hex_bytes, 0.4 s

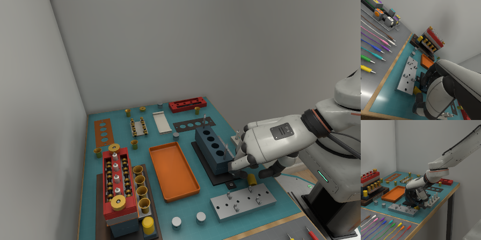R 193 438 347, -8 98 18, -99 -7 -8, 15, tips 24 41 154, 24 92 156, 9 62 105, -14 57 94, -30 56 85. Base. Camera 462, 1 59 81, 100 -1 0

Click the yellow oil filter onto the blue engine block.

80A7F5837800800800E38800800800800800800800800800800800800800800800800800800
